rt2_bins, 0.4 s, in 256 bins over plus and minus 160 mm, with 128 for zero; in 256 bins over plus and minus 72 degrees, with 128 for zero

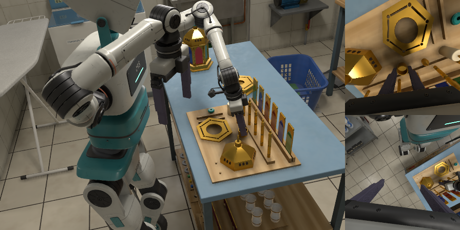R 320 -220 402, 0 0 -100, 32 95 0, 128. L 499 147 38, 21 2 -98, -11 99 0, 39. Base. Camera 534 -1049 982, -21 79 -58, 98 19 -10

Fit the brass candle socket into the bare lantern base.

0 128 128 128 128 128 128 0 126 131 145 128 128 131 255 128 128 128
